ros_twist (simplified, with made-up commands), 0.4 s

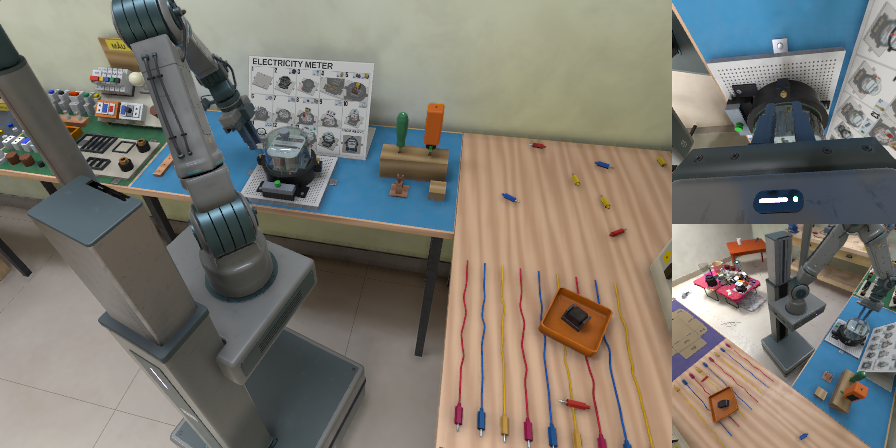R 423 229 118, 9 -32 -94, 96 27 0, 20. Base. Camera -325 -519 824, 58 38 -72, 50 -87 -6

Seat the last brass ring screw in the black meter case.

twist: {linear: {x: 0.038, y: -0.134, z: 0.167}, angular: {x: 0.40, y: 0.12, z: 0.01}}
gripper: {position: 0.020}
cmd_vel: {linear: {x: 0.000, y: 0.000}, angular: {z: 0.000}}
